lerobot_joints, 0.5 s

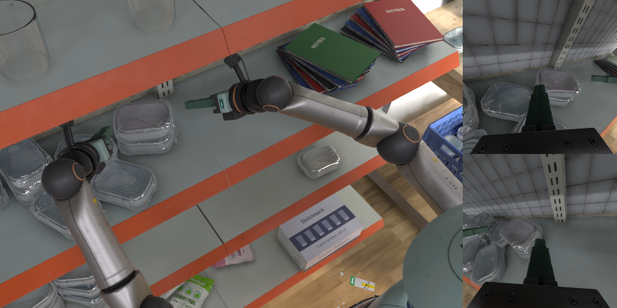R joints 109 -4 -76 47 72 -59 -127, 662 105 1134, 74 42 -53, 24 -90 -37, 0. L joints 94 36 -36 49 -99 78 -9, 681 301 1142, 71 -51 -48, -41 -86 29, 0. Torso joints 219. Camera 19 411 1847, 52 -34 -78, -54 -84 0
{"right_j1.pos": 109.3, "right_j2.pos": -3.7, "right_j3.pos": -76.5, "right_j4.pos": 47.3, "right_j5.pos": 71.9, "right_j6.pos": -58.7, "right_j7.pos": -126.9, "right_grip.pos": 0, "left_j1.pos": 93.5, "left_j2.pos": 35.7, "left_j3.pos": -36.2, "left_j4.pos": 48.5, "left_j5.pos": -99.4, "left_j6.pos": 77.9, "left_j7.pos": -8.6, "left_grip.pos": 0, "t1.pos": 219.2}

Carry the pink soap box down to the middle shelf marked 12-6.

{"right_j1.pos": 109.0, "right_j2.pos": -8.3, "right_j3.pos": -75.4, "right_j4.pos": 36.6, "right_j5.pos": 73.2, "right_j6.pos": -56.9, "right_j7.pos": -133.7, "right_grip.pos": 0, "left_j1.pos": 95.2, "left_j2.pos": 32.9, "left_j3.pos": -37.0, "left_j4.pos": 41.4, "left_j5.pos": -100.2, "left_j6.pos": 76.0, "left_j7.pos": -14.0, "left_grip.pos": 1, "t1.pos": 219.2}
